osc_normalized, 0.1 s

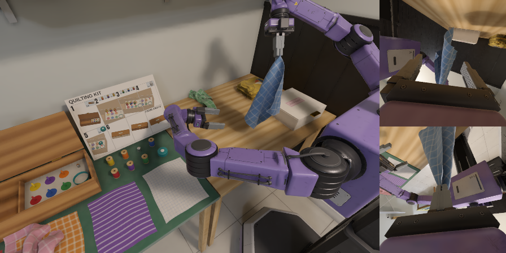R 453 -42 428, -49 31 -81, -52 -85 -1, 2. L 507 182 160, -44 -88 -19, 89 -45 -1, 94. Base. Camera 11 646 717, 63 -39 -67, -54 -84 -2

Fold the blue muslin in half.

[0.000, -0.002, 0.000, 0.002, -0.008, 0.008, 0.94, 0.000, 0.000, 0.000, 0.000, 0.000, 0.000, -1.00, 0.000, 0.000, 0.000]
